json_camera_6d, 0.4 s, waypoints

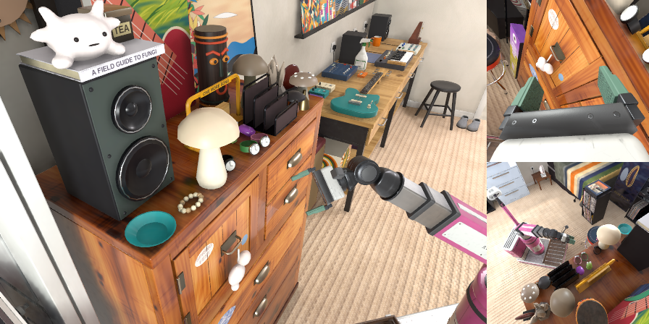R 169 94 952, -92 39 3, -38 -91 14, 94. Camera 1792, 0 -83 -56
{"arm": {"position": [0.169, 0.094, 0.952], "rotation": [-0.085, -0.121, -0.989, -0.378, -0.914, 0.144], "gripper": 0.094}}

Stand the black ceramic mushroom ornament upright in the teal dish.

{"arm": {"position": [0.234, -0.008, 1.019], "rotation": [-0.268, 0.206, -0.941, -0.173, -0.971, -0.163], "gripper": 0.038}}
